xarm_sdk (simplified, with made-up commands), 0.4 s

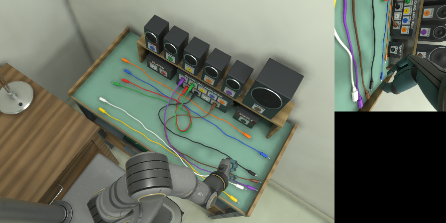R 395 -253 77, 34 -60 -72, 90 44 5, 13, tips 13 21 105, 13 58 105, 5 36 62. Base. Camera 111 -148 1062, 32 21 -92, 56 -83 0
arm.set_servo_cartesian([395.3, -253.5, 76.5, 175.8, 43.8, 113.4])
arm.set_gripper_position(142)
arm.move_thumb(13.0, 21.0, 104.9)
arm.move_index(12.9, 57.9, 105.3)
arm.move_middle(5.2, 36.2, 61.9)
base.move(0.0, 0.0, 0.0)

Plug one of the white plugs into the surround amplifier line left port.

arm.set_servo_cartesian([372.7, -297.2, 26.6, 176.1, 44.2, 100.3])
arm.set_gripper_position(134)
arm.move_thumb(12.9, 21.2, 104.9)
arm.move_index(12.8, 57.8, 105.3)
arm.move_middle(5.1, 36.2, 61.5)
base.move(0.1, 0.0, 0.0)
